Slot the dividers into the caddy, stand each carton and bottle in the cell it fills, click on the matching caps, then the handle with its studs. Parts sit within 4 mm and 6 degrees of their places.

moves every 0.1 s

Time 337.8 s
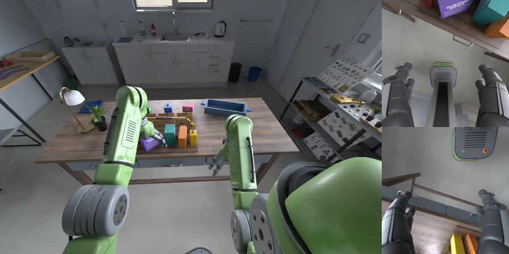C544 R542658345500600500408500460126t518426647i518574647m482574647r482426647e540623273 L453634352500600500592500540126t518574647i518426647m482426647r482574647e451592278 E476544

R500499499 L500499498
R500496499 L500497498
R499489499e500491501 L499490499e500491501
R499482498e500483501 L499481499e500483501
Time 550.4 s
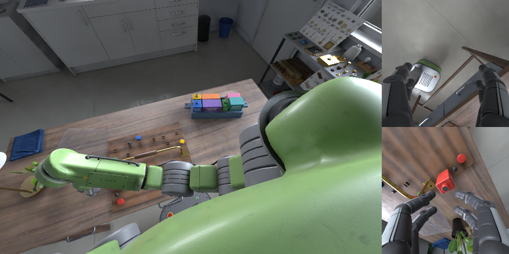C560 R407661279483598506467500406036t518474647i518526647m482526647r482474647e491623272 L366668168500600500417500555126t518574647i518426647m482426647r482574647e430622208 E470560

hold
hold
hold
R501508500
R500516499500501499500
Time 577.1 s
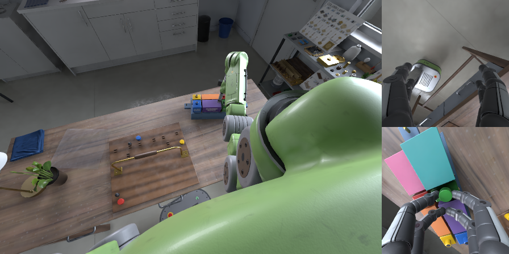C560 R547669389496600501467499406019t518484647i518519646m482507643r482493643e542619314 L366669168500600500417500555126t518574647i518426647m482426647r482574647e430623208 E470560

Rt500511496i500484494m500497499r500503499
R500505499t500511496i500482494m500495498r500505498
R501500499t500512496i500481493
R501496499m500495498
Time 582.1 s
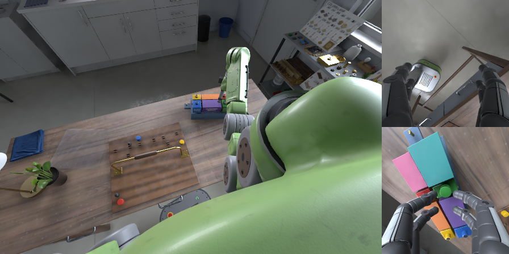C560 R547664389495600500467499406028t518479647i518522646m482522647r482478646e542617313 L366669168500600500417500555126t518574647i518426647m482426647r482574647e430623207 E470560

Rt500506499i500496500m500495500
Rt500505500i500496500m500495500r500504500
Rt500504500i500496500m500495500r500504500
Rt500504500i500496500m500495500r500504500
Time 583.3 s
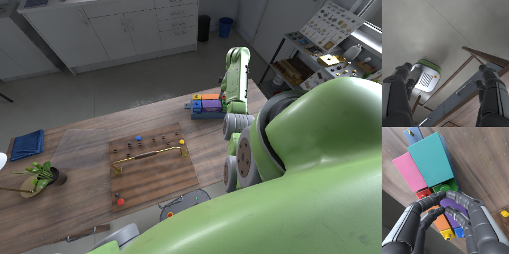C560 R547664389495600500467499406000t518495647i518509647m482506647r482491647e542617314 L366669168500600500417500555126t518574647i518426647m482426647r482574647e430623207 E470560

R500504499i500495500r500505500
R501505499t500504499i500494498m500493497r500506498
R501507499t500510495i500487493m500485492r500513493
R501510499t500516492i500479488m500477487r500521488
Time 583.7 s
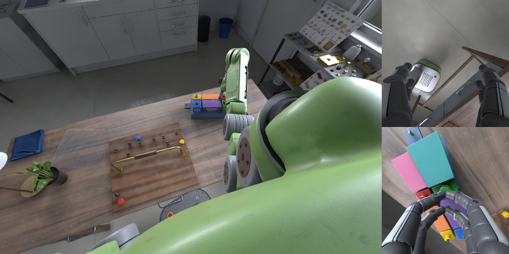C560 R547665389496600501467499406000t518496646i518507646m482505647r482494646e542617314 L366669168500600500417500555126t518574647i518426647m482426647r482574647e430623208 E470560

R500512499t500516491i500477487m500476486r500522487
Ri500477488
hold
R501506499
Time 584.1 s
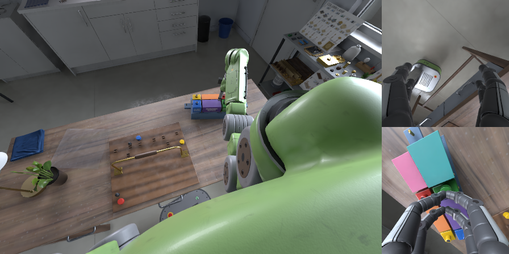C560 R547665390497600501467500406000t518497645i518507646m482504646r482494646e542618315 L366669168500600500417500555126t518574647i518426647m482426647r482574647e430623208 E470560

R501501499
R501499499
R501498499i500478488m500477487r500521488
R501497498t500507496i500487493m500487492r500513493
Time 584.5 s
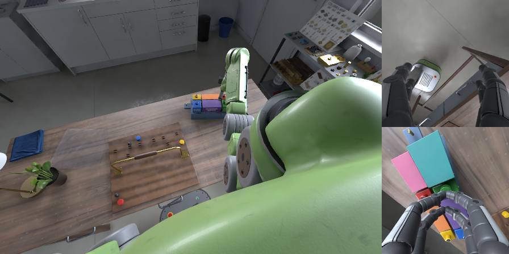C560 R547665389496600500467499406000t518497646i518507646m482504646r482494646e541617313 L366668167500600500417500555126t518574647i518426647m482426647r482574647e430623207 E470560

Rt500492500i500503499m500505498r500496499
Rt500482501i500515501m500517500r500484501
Rt500482501i500517501m500518501r500483501
Rr500487501
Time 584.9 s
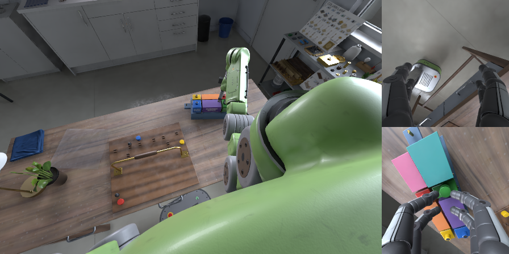C560 R547664389495600500467499406025t518479647i518520646m482520646r482480646e542617314 L366669168500600500417500555126t518574647i518426647m482426647r482574647e430623207 E470560

Rt500496500
hold
R500500499
R500503499
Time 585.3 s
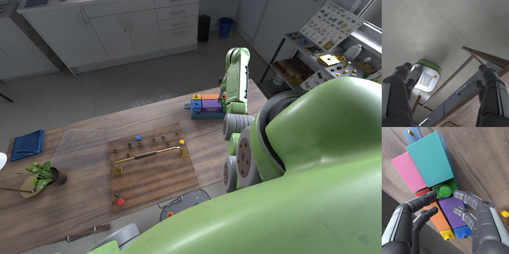C560 R547665389495600500467499406031t518477646i518524646m482523647r482477646e542617313 L366669168500600500417500555126t518574647i518426647m482426647r482574647e430623207 E470560

R501506499
R501506499
R501505499
R501503499
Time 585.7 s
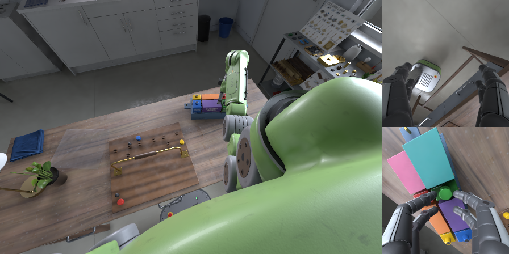C560 R547668389495600500467499406031t518477646i518524646m482523647r482477646e542618313 L366669168500600500417500555126t518574647i518426647m482426647r482574647e430623207 E470560

hold
hold
Rt500505500i500495500m500495500r500505500
Ri500491500
Rt500505500i500496500m500495500r500505500
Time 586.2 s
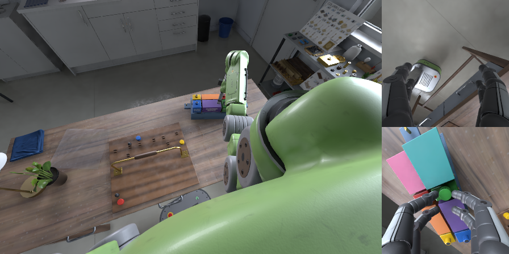C560 R547668389495600500467499406023t518480647i518519647m482519647r482480646e542618313 L366669168500600500417500555126t518574647i518426647m482426647r482574647e430623207 E470560

Rt501500500i500501500m500495500r500505500
Rt500501500i500499500m500498500r500502500
Rt500506498i500489497m500492497r500508497
Rt500513495i500480493m500485493r500515493
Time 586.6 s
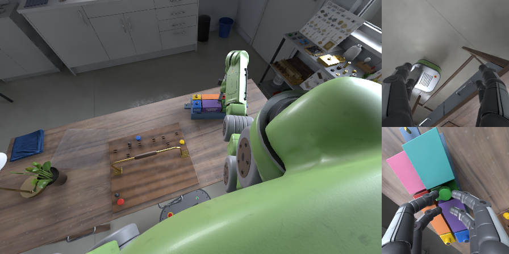C560 R547668389495600500467499406021t519481647i518518647m482513645r482487645e542618313 L366669168500600500417500555126t518574647i518426647m482426647r482574647e430623207 E470560

Rt500517493i500476490m500480491r500520491
Rm500486493r500514493
R500497500t500517493i500476490r500510496
R500495500m500490496
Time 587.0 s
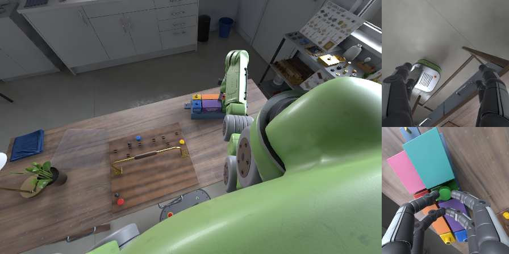C560 R547667389495600500467499406020t519482646i518518646m482506642r482494642e542618313 L366669168500600500417500555126t518574647i518426647m482426647r482574647e430623207 E470560

R501494499
R501496499
R501498499
hold
R501499499
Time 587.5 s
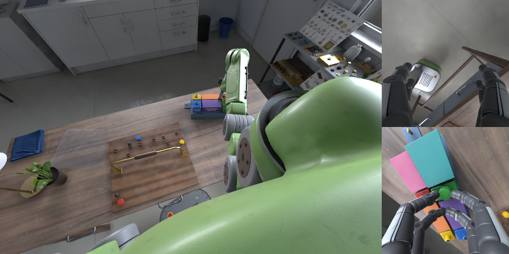C560 R547666389495600500467499406020t519482646i518518646m482506642r482494642e542618313 L366669168500600500417500555126t518574647i518426647m482426647r482574647e430623207 E470560

hold
R501500499t500515494i500479491m500492496r500508496
R501502499t500513495i500481492m500494497r500506497
R501504499t500512496i500482493m500495498r500505498
R500504499i500483494m500496499r500504499
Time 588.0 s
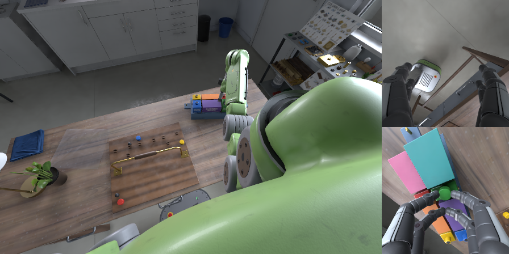C560 R547667389495600500466499406020t519482647i518518646m482506643r482494643e542618313 L366669168500600500417500555126t518574647i518426647m482426647r482574647e430623207 E470560

R500503499t500506498i500491497m500498499r500502499
Rt500500499i500499500m500499500r500501500
Rt500499500i500501500m500501500r500499500
Rt500499500i500501500r500499500
Rt500498500i500502500m500502500r500498500
Rt500498500i500502500m500503500r500497500
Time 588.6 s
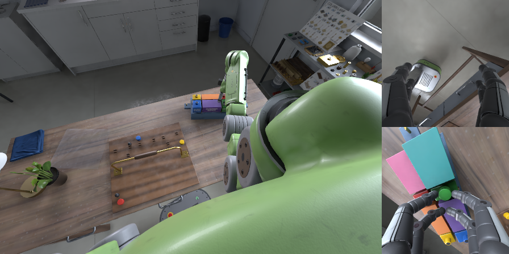C560 R547668389495600500467499406026t519479647i518521647m482508643r482492643e542619313 L366669168500600500417500555126t518574647i518426647m482426647r482574647e430623207 E470560

Rt500494500i500506500m500512502r500489502
Rt500496500i500504500m500513503r500487503
Rt500498500m500512503r500488503
hold
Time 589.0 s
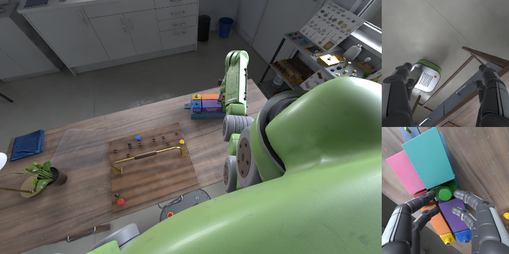C560 R547668389495600500467499406034t519475647i518525647m482521646r482479646e541619313 L366669168500600500417500555126t518574647i518426647m482426647r482574647e430623207 E470560

Rm500504501r500496501
hold
hold
R500487499t500495500i500505500m500506500r500494500
R498474498
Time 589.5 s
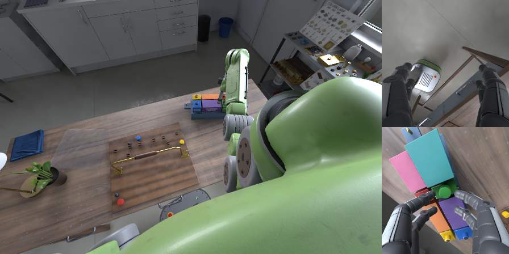C560 R546664389495600500467499406039t519472647i518527647m482527647r482473647e541618313 L366669168500600500417500555126t518574647i518426647m482426647r482574647e430623207 E470560

R488472493500501500500
R476477486500503500500
R465483480500504500500
R457488476499504500500
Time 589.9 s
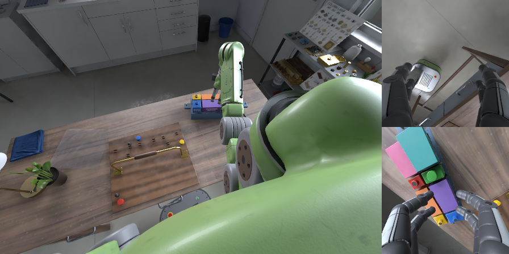C560 R537656384495600501463500407044t519470647i518530647m482529647r482471647e538615309 L366669168500600500417500555126t518574647i518426647m482426647r482574647e429623207 E470560

R454491473499504500500e485496479 Le500501500
R454492472499505500500e486495477 Le500502500
R454493471500505501500e487499479
R455494471501505501500e489504480
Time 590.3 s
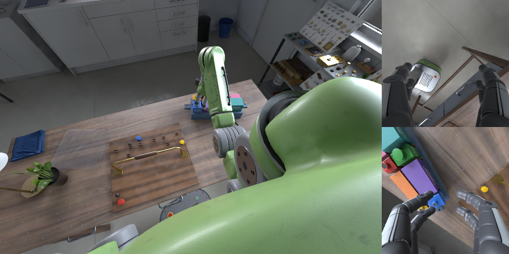C560 R515652371496600502456500410044t519470647i518530647m482530647r482470647e532615300 L366670168500600500417500555126t518574647i518426647m482426647r482574647e430624207 E470560

R456494469503505502500e491507477
R456495468504505503500
R457496467504504504500
R458496466503504504500
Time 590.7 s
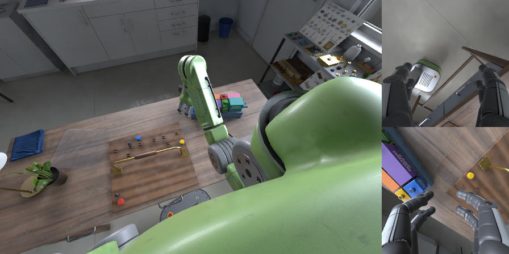C560 R496649358493599509450505413044t519470647i518530647m482530647r482470647e529618289 L366669168500600500417500555126t518574647i518426647m482426647r482574647e430624207 E470560

R458498465502505504500
R459499465500505504500
R460499464499505503500
R460499464499504503500e495501491
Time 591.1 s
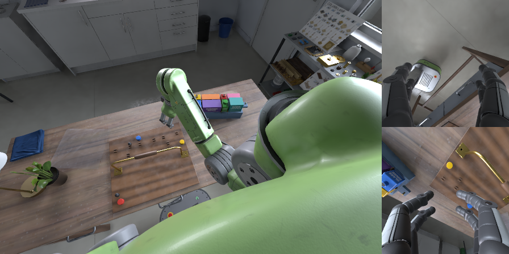C560 R477649343490599511444504418044t519470647i518530647m482530647r482470647e527622283 L366669168500600500417500555126t518574647i518426647m482426647r482574647e430624207 E470560

R461501463498504503500e493500492
R462501462497505502500e492499494
R463502461496505501500e489498495
R464502460496504500500e487498497
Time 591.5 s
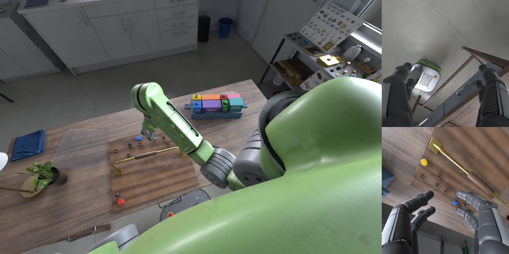C560 R461650327489599509438500422044t519470647i518530647m482530647r482470647e523622280 L366670168500600500417500555126t518574647i518426647m482426647r482574647e430624207 E470560

R465504460496504499500e485497498 Le500501500
R465504459496505498500
R466504459496505497500
R467505458496505496500
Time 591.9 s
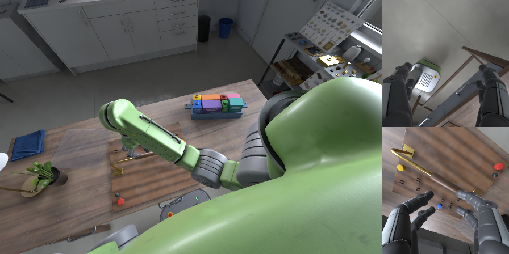C560 R445652309495600504432500426044t519470647i518530647m482530647r482470647e515620279 L366670168500600500417500555126t518574647i518426647m482426647r482574647e430625207 E470560

R468506457497505497500
R469506456498504499500
R471507456499504500500
R472508455499505501500
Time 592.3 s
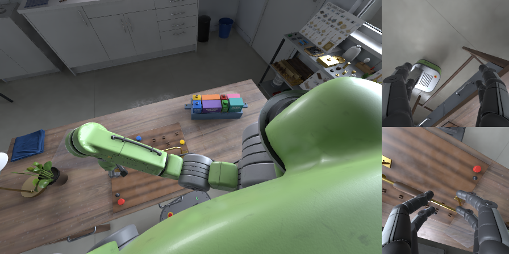C560 R432655290498600503428501431044t519470647i518530647m482530647r482470647e505621276 L366670168500600500417500555126t518574647i518426647m482426647r482574647e430625207 E470560

R473509455500505501500
R474510454500504501500
R476516456499504501500
R478523459499504501500
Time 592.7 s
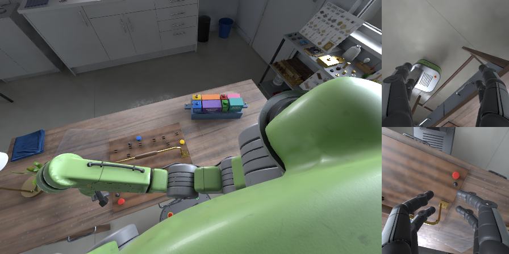C560 R420661272499600503423501436044t519470647i518530647m482530647r482470647e495625271 L366670168500600500417500555126t518574647i518426647m482426647r482574647e430625208 E470560

R484532470499503501500
R490538481499502502500
R496540491
R500538498
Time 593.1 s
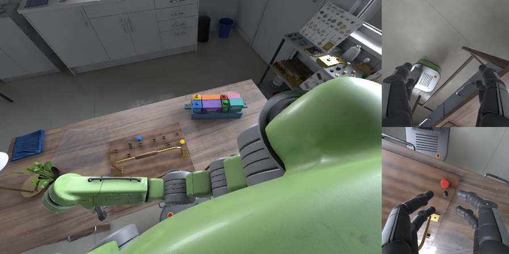C560 R416677264499600503421501438044t519470647i518530647m482530647r482470647e492632267 L367670168500600500417500555126t518574647i518426647m482426647r482574647e431625208 E470560

R502531500500500501500
R502523501
R501512500
R501504500
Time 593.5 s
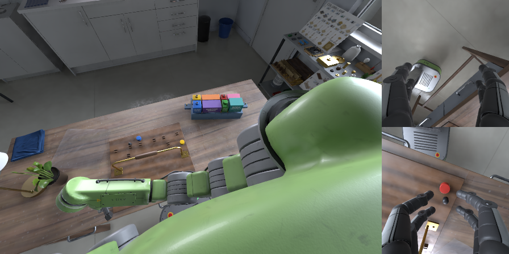C560 R416686264498600503421500438044t519470647i518530647m482530647r482470647e493636267 L366670168500600500417500555126t518574647i518426647m482426647r482574647e430625208 E470560

hold
hold
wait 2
R501499501
hold
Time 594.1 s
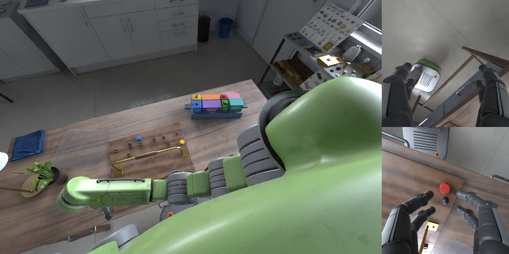C560 R416686264498600503421500438044t519470647i518530647m482530647r482470647e494636267 L366670168500600500417500555126t518574647i518426647m482426647r482574647e430625208 E470560

hold
hold
R502508500
R503516499
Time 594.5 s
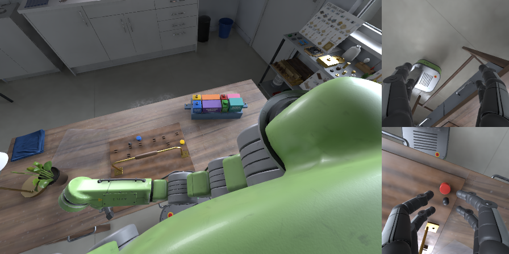C560 R417688265498600503421500438044t519470647i518530647m482530647r482470647e494636267 L366670168500600500417500555126t518574647i518426647m482426647r482574647e430625208 E470560

R502518499
R501515500
R501509500
hold
